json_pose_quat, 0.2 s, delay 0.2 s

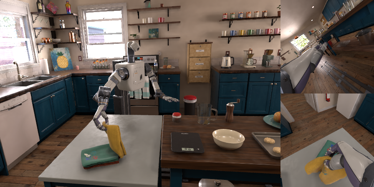R 483 -795 998, 57 6 -82, -36 -88 -31, 0, tips 14 40 124, 20 54 125, 4 55 125, -12 49 122, -28 51 109. L 337 298 771, 49 -10 -87, -87 6 -50, 29, tips 56 -104 74, 27 -143 97, 5 -154 102, -18 -145 97, -40 -123 85. Base. Camera 1265 -1487 1481, -58 77 -27, 80 59 -4
{"right": {"position": [0.483, -0.795, 0.998], "rotation": [0.100, -0.928, 0.224, -0.281], "gripper": 0.000, "thumb": [0.014, 0.040, 0.124], "index": [0.020, 0.054, 0.125], "middle": [0.004, 0.055, 0.125], "ring": [-0.012, 0.049, 0.122], "little": [-0.028, 0.051, 0.109]}, "left": {"position": [0.337, 0.298, 0.771], "rotation": [0.154, -0.653, 0.712, -0.209], "gripper": 0.029, "thumb": [0.056, -0.104, 0.074], "index": [0.027, -0.143, 0.097], "middle": [0.005, -0.154, 0.102], "ring": [-0.018, -0.145, 0.097], "little": [-0.040, -0.123, 0.085]}, "base": [0.000, 0.000, 0.000]}

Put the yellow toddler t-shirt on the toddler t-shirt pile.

{"right": {"position": [0.471, -0.812, 0.987], "rotation": [0.133, -0.916, 0.247, -0.287], "thumb": [0.016, 0.056, 0.118], "index": [0.020, 0.044, 0.121], "middle": [0.004, 0.050, 0.123]}, "left": {"middle": [0.005, -0.153, 0.102], "ring": [-0.018, -0.145, 0.098]}}
